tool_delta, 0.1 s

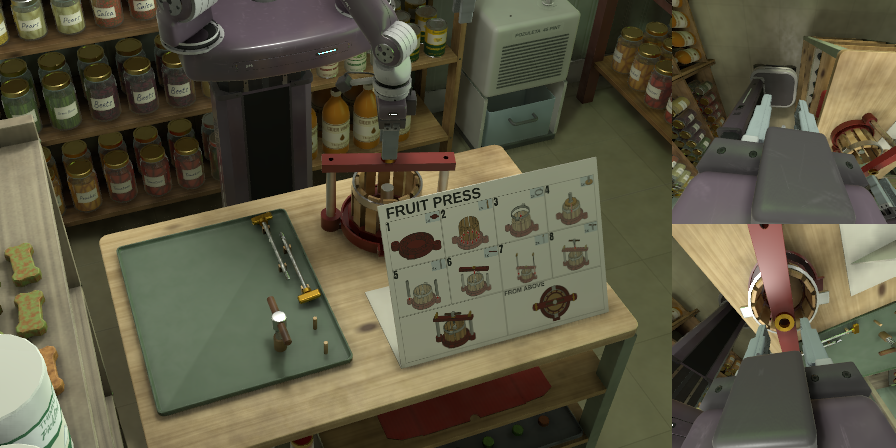R 106 1079 1340, 0 100 0, 3 0 -100, 45. L 286 1037 1752, -1 100 0, 20 0 -98, 36. Base. Camera 2173, 0 69 72, 100 -1 0

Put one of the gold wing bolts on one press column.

R500500487 L500500487 B500500500
